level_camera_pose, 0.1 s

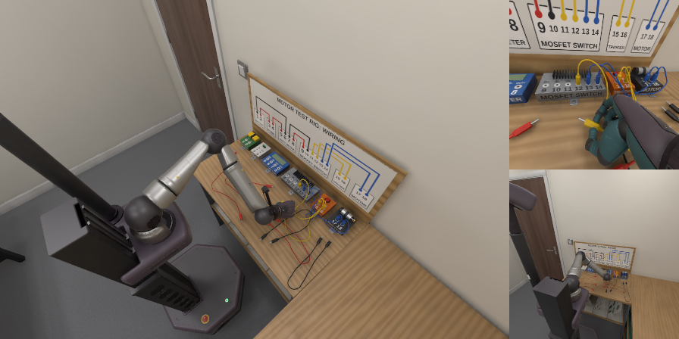R 70 1017 535, -9 87 48, 98 0 17, 2, tips 18 34 106, 18 58 108, 6 45 65, -10 42 58, -21 41 52. Base. Camera 1862, -6 80 60, 100 7 0
R517754384491587548598500517002t500500500i500500500m500500500r500500500l500500500 B500500500

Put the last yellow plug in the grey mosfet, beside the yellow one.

R507749384481587545592500538000t501506497i501494497m500500498r499501498l500501499
